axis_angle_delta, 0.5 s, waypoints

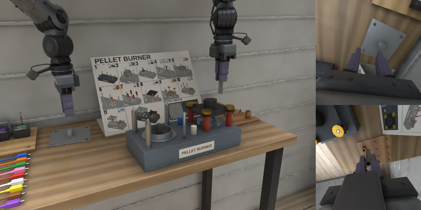R 356 -251 182, 1 0 -100, 100 -8 1, 15. L 451 289 115, -1 0 -100, 100 8 -1, 39. Base. Camera -367 312 373, 88 -37 -31, -40 -92 -3

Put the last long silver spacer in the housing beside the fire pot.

right position: -6.6 10.1 3.9; rotation: 0.32 0.94 0.08 0.3; gripper: 0.8
left position: 5.2 0.3 -3.9; rotation: 0.09 -0.50 -0.86 0.9
base: 0.0 0.0 0.0
